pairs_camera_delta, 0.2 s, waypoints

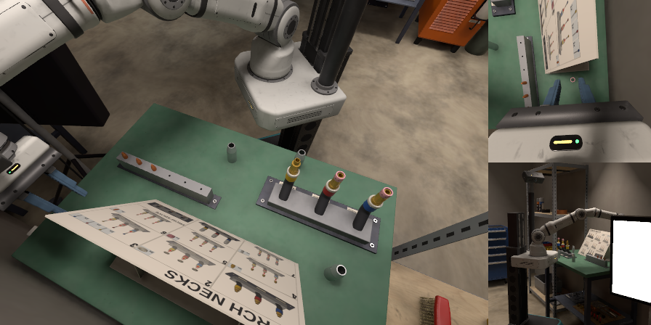R -328 73 426, 35 62 70, -40 78 -48, 34. Base. Camera 609, 1 -54 -84

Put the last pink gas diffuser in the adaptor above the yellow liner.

position x=-1 y=+34 z=+47 rotation rx=-0.3 ry=-0.2 rz=+0.1 | base forward=+0 left=+0 turn_left=+0.0
